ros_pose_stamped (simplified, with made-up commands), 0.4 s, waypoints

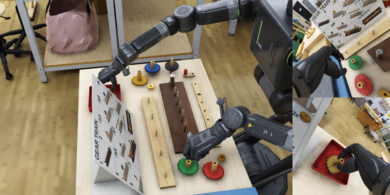R 711 -142 61, 1 1 -100, 100 0 1, 12, tips 14 33 124, 23 60 125, 6 60 124, -10 43 56, -22 42 51. L 408 323 142, 0 0 -100, -100 0 0, 29, tips 15 -25 124, 24 -68 126, 6 -69 125, -10 -40 66, -21 -39 60. Base. Camera 657 969 1084, -8 -71 -70, -99 13 -2
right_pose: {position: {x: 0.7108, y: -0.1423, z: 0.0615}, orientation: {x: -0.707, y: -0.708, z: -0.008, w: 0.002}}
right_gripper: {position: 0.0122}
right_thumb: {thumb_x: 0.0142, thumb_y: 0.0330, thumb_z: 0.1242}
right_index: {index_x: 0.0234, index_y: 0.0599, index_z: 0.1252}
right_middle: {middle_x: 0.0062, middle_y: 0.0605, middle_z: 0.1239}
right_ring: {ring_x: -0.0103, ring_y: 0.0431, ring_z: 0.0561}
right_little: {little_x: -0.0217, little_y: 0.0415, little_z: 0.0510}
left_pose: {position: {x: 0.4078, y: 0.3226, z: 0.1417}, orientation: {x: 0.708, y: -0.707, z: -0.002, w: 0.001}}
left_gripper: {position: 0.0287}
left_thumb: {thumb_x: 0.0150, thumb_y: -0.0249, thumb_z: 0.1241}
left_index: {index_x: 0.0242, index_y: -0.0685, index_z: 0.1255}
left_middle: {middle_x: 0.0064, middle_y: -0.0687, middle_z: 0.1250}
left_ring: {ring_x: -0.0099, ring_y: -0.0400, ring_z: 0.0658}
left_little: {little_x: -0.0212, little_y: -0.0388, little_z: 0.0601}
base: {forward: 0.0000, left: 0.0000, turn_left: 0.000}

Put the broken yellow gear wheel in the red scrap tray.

right_pose: {position: {x: 0.7109, y: -0.1427, z: 0.0615}, orientation: {x: -0.707, y: -0.707, z: -0.008, w: 0.002}}
right_gripper: {position: 0.0155}
right_thumb: {thumb_x: 0.0142, thumb_y: 0.0318, thumb_z: 0.1242}
right_index: {index_x: 0.0237, index_y: 0.0621, index_z: 0.1253}
right_middle: {middle_x: 0.0063, middle_y: 0.0627, middle_z: 0.1241}
right_ring: {ring_x: -0.0107, ring_y: 0.0427, ring_z: 0.0556}
right_little: {little_x: -0.0209, little_y: 0.0407, little_z: 0.0518}
left_pose: {position: {x: 0.4078, y: 0.3225, z: 0.1417}, orientation: {x: 0.708, y: -0.707, z: -0.003, w: 0.001}}
left_thumb: {thumb_x: 0.0151, thumb_y: -0.0248, thumb_z: 0.1242}
left_middle: {middle_x: 0.0064, middle_y: -0.0683, middle_z: 0.1250}
left_ring: {ring_x: -0.0100, ring_y: -0.0401, ring_z: 0.0659}
left_little: {little_x: -0.0209, little_y: -0.0387, little_z: 0.0600}
base: {forward: 0.0001, left: 0.0001, turn_left: 0.000}
